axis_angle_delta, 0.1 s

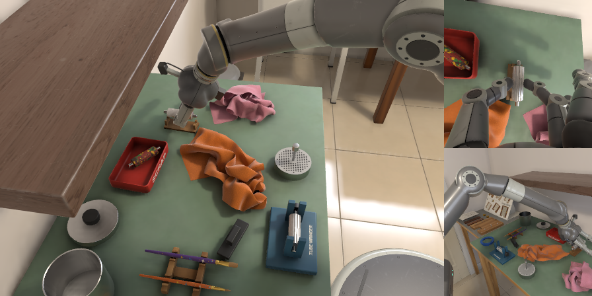R 828 30 54, 48 -1 -88, 30 -94 18, 18, tips 0 -22 176, 30 111 168, 0 20 178, -30 112 168. Camera 357 585 677, 36 -58 -73, -86 -51 -2

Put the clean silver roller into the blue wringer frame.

position: -1.3 0.6 3.6; rotation: 0.00 0.00 1.00 3.0; gripper: 0.4; thumb: 0.0 1.1 -0.3; index: 0.0 -0.8 0.5; middle: 0.0 -1.7 -0.6; ring: 0.0 -0.6 0.4
